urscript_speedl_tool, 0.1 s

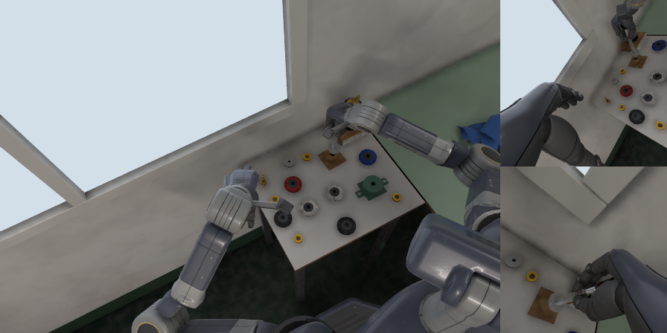R 142 1077 696, 0 100 0, -41 0 91, 4, tips 15 36 124, 24 53 125, 6 58 125, -10 42 57, -22 41 51. L -94 908 407, 0 100 0, -7 0 -100, 96, tips 15 12 123, 21 -106 124, 4 -106 125, -13 -107 122, -28 -104 102. Base. Camera 1247, -10 87 48, 99 11 0

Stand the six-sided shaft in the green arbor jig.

speedl(in_tool([-0.057, -0.151, -0.027, 0.00, 0.00, -0.27]), a=5) # right
rq_move(255) # right
set_thumb([0.000, 0.000, 0.000]) # right
set_index([0.000, 0.000, 0.000]) # right
set_middle([0.000, 0.000, 0.000]) # right
set_ring([0.000, 0.000, 0.000]) # right
set_little([0.000, 0.000, 0.000]) # right
speedl(in_tool([0.000, 0.000, 0.000, 0.00, 0.00, 0.00]), a=5) # left
rq_move(0) # left
set_thumb([0.000, 0.000, 0.000]) # left
set_index([0.000, 0.000, 0.000]) # left
set_middle([0.000, 0.000, 0.000]) # left
set_ring([0.000, 0.000, 0.000]) # left
set_little([0.000, 0.000, 0.000]) # left
set_base([0.000, 0.000, 0.00])
